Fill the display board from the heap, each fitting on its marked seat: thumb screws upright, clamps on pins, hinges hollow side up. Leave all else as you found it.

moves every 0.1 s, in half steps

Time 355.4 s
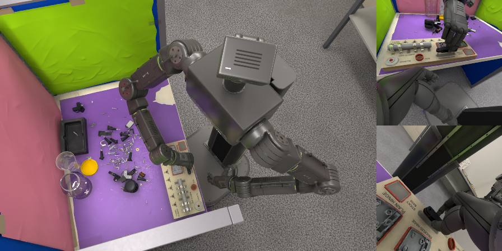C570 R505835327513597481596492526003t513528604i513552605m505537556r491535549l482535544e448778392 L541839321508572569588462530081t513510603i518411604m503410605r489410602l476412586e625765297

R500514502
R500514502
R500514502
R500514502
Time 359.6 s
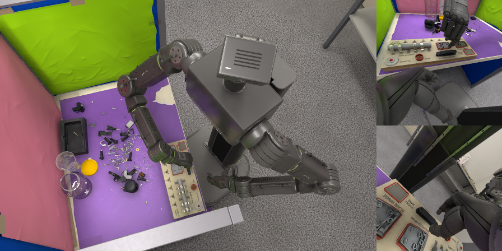C570 R501831325505598480599498516016t513520604i513559605m505536562r491534556l482533550e447777394 L541839321508572569588462530081t513510603i518411604m503410605r489410602l476412586e625765297

R386486376498598534500e540532485
R349478365498628534500e548538484
R312470373496656530500e558542485
R277466397495682522500e566546486
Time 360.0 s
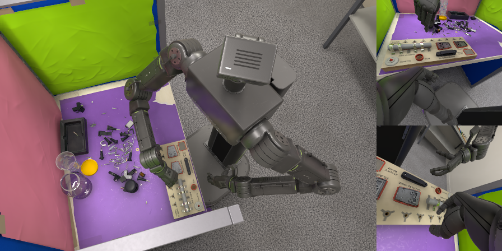C570 R480828305478596486590515459016t513519604i513559605m505536562r491534556l482533550e453782391 L541839321508572569588462530081t513510603i518411604m503410605r489410602l476412586e625765297

R249470440490702513500e574546489
R235482493487714507500e579546493
R238498552484718502500e583542498
R256518608482714502500e585538500
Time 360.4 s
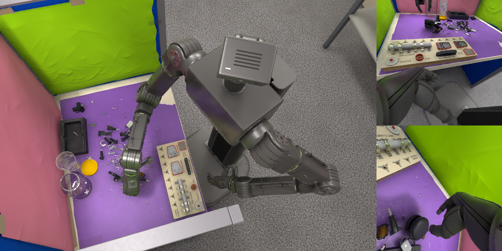C570 R441824299473595512506514401016t513519604i513559605m505536562r491534556l482533550e464789389 L541839321508572569588462530081t513510603i518411604m503410605r489410602l476412586e625765297

R289534650481702506500e582534504
R328546677485682510500e576530505
R372550682488656513500e568524506
R410544667494626515500e556518505
